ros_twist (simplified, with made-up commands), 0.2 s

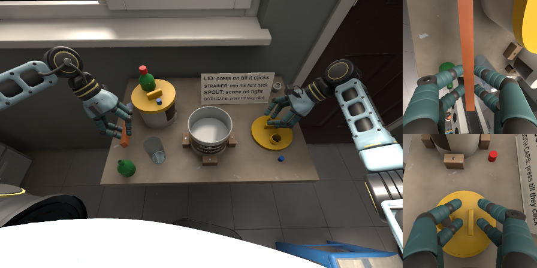R 538 -149 75, -16 55 -82, 96 27 -1, 24, tips 19 -20 132, 19 20 131, -19 20 131, -19 -19 131. L 361 309 118, -17 -42 -89, 51 -81 28, 9, tips 19 11 130, 19 -15 130, -19 -13 130, -19 12 130. Base. Camera 120 16 580, 51 11 -85, 21 -98 0

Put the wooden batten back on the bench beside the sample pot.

right_twist: {linear: {x: 0.000, y: 0.000, z: 0.000}, angular: {x: 0.00, y: 0.00, z: 0.00}}
right_gripper: {position: 0.024}
right_thumb: {thumb_x: 0.000, thumb_y: 0.000, thumb_z: 0.000}
right_index: {index_x: 0.000, index_y: 0.000, index_z: 0.000}
right_middle: {middle_x: 0.000, middle_y: 0.000, middle_z: 0.000}
right_ring: {ring_x: 0.000, ring_y: 0.000, ring_z: 0.000}
left_twist: {linear: {x: 0.049, y: 0.087, z: -0.078}, angular: {x: 0.44, y: -0.31, z: -0.47}}
left_gripper: {position: 0.000}
left_thumb: {thumb_x: 0.000, thumb_y: 0.000, thumb_z: 0.000}
left_index: {index_x: 0.000, index_y: 0.000, index_z: 0.000}
left_middle: {middle_x: 0.000, middle_y: 0.000, middle_z: 0.000}
left_ring: {ring_x: 0.000, ring_y: 0.000, ring_z: 0.000}
cmd_vel: {linear: {x: 0.000, y: 0.000}, angular: {z: 0.00}}
